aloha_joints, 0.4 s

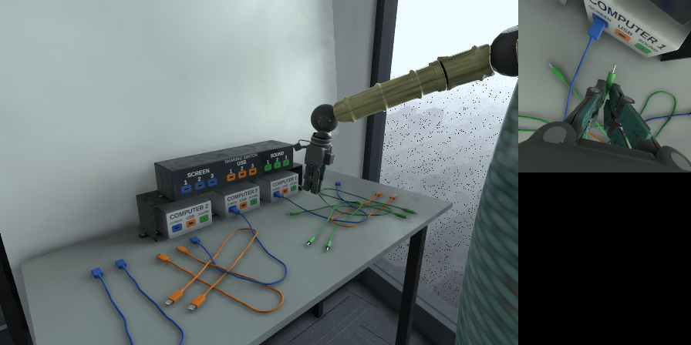R joints 110 48 53 95 -81 -59 21, 821 -316 69, 14 6 -99, 36 -93 0, 10. Torso joints 620. Camera 79 353 430, 81 -50 -30, -53 -85 -2
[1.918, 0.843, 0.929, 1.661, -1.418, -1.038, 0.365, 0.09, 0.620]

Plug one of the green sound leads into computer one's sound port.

[1.876, 0.805, 0.895, 1.578, -1.439, -0.973, 0.557, 0.00, 0.620]
